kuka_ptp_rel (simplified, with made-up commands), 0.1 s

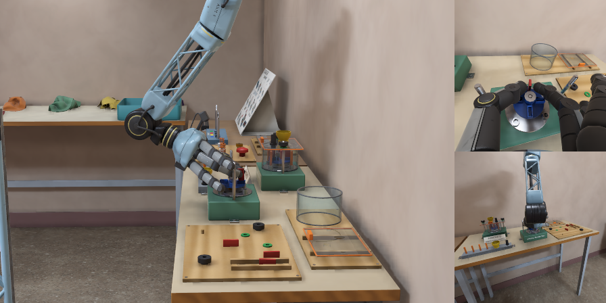R joints 16 101 12 116 17 -103 84, 538 -102 101, 78 -47 -42, -49 -87 7, 12, tips 0 -19 175, 30 117 163, 0 16 178, -30 115 165. Torso joints 908. Camera 5 -1648 484, 31 93 -20, 95 -31 0

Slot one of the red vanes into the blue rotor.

PTP_REL {A1 0.06, A2 -0.16, A3 -0.04, A4 -0.02, A5 -0.04, A6 0.18, A7 -0.04}
GRIP(12.1)
SET_index({index_x 0.0, index_y 0.4, index_z -1.1})
SET_ring({ring_x 0.0, ring_y 0.8, ring_z -0.9})
